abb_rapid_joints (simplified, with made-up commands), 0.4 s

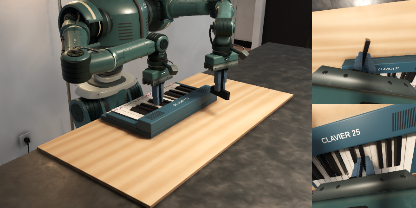R joints 77 45 -82 127 -99 94 82, 347 -138 65, 2 0 -100, -1 -100 0, 11. L joints 98 6 -99 69 -79 86 -137, 517 -7 116, 0 1 -100, -32 -95 -1, 11. Torso joints 436. Base. Camera 1119 -1115 587, -57 72 -40, 78 62 -1
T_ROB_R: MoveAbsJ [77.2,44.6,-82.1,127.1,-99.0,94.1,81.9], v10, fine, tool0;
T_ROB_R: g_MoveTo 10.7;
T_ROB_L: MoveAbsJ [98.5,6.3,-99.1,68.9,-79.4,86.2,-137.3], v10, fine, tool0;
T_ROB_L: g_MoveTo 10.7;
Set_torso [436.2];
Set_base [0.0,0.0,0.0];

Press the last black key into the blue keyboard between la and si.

T_ROB_R: MoveAbsJ [77.2,44.6,-82.3,127.2,-99.5,94.1,82.0], v10, fine, tool0;
T_ROB_R: g_MoveTo 0.0;
T_ROB_L: MoveAbsJ [98.7,6.3,-98.9,69.0,-79.2,86.5,-137.2], v10, fine, tool0;
T_ROB_L: g_MoveTo 0.0;
Set_base [0.0,-0.1,0.0];
